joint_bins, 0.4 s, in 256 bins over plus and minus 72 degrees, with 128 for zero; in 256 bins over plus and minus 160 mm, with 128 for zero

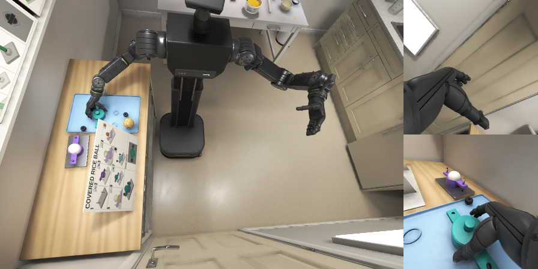R joints -44 12 50 87 81 -34 -14, 146 -555 32, 40 25 -88, 54 -84 0, 81, tips 12 -9 103, 20 87 105, 5 87 105, -9 33 56, -18 33 50. L joints 2 58 44 121 92 -62 88, 448 369 603, 48 -88 -2, -86 -47 19, 81, tips 13 10 103, 18 -89 104, 3 -89 105, -11 -90 102, -24 -88 86. Torso joints 922. Base. Camera 730 -113 1161, -37 16 -92, 5 99 15

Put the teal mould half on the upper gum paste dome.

128 128 128 128 128 128 128 213 128 135 129 128 123 128 128 122 128 128 128 128 128 128 128 128 128 128 128 128 128 128 255 128 128 128 128 128 128 128 128 128 128 128 128 128 128 128 128 128 128 128
